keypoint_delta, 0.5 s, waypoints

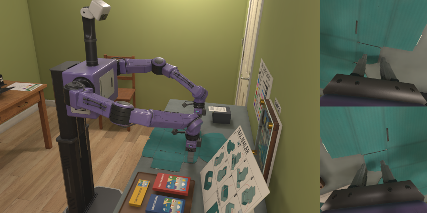R 170 765 1135, 4 99 15, 20 -15 97, 40. L 242 766 1461, -3 99 -16, 21 16 96, 40. Base. Camera 795, 1 40 92, 100 -2 0

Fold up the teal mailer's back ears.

R499518487501501500501500500 L504517504499500505499503505 B500500500
